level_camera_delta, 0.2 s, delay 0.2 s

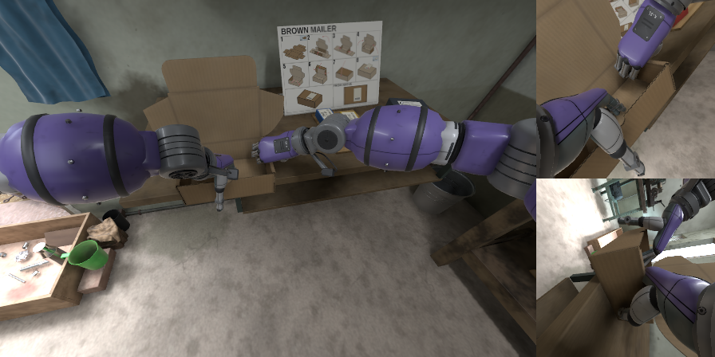R -1 396 444, -19 75 64, -97 -6 -23, 6, tips 16 41 123, 21 62 125, 4 62 125, -12 62 121. L -108 404 331, -1 100 -5, -15 -5 -99, 96, tips 15 9 124, 21 -102 126, 3 -103 125, -12 -103 122. Base. Camera 1245, 0 74 67, 100 0 0

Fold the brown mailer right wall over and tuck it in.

R501511504519502493494t500503499i500495499m500496498r500499500 L497511496494499501485t500500500i500498499m498514502r500499500
